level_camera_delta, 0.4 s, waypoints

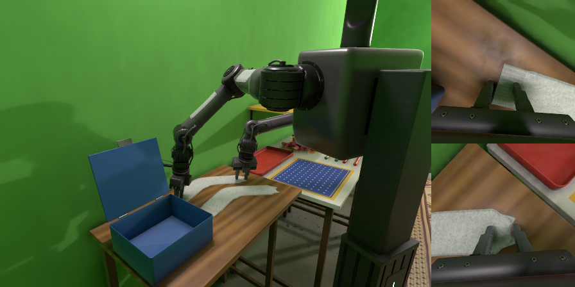R 125 536 1097, -9 92 38, 99 4 14, 36. L -158 538 901, -11 99 5, 22 -3 98, 36. Base. Camera 1372, 0 31 95, 100 1 0

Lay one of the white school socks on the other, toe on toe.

R491504499500500500464 L504502508500500500464 B500500500
